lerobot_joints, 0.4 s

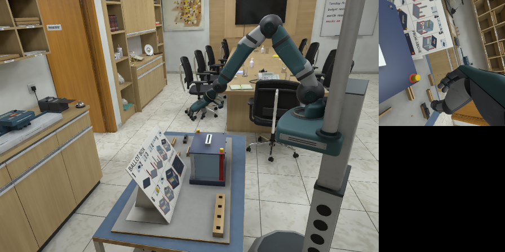R joints -14 29 118 -9 -39, 597 122 266, 27 -32 -91, 72 69 -3, 33, tips 15 23 125, 21 71 126, 4 71 126. Torso joints 817. Base. Camera -161 1187 807, 56 -72 -41, -80 -59 -4
{"j1.pos": -13.7, "j2.pos": 28.5, "j3.pos": 118.3, "j4.pos": -9.0, "j5.pos": -38.6, "grip.pos": 35, "thumb_x.pos": 14.9, "thumb_y.pos": 22.7, "thumb_z.pos": 124.5, "index_x.pos": 20.9, "index_y.pos": 71.1, "index_z.pos": 125.5, "middle_x.pos": 4.0, "middle_y.pos": 70.8, "middle_z.pos": 125.6, "t1.pos": 816.7, "forward.pos": 0.0, "left.pos": 0.0, "turn_left.pos": 0.0}

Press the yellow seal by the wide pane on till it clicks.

{"j1.pos": -19.2, "j2.pos": 29.5, "j3.pos": 121.8, "j4.pos": -13.3, "j5.pos": -37.4, "grip.pos": 35, "thumb_x.pos": 14.8, "thumb_y.pos": 22.9, "thumb_z.pos": 124.5, "index_x.pos": 21.0, "index_y.pos": 71.6, "index_z.pos": 125.5, "middle_x.pos": 4.0, "middle_y.pos": 71.1, "middle_z.pos": 125.7, "t1.pos": 816.7, "forward.pos": 0.0, "left.pos": 0.0, "turn_left.pos": 0.0}
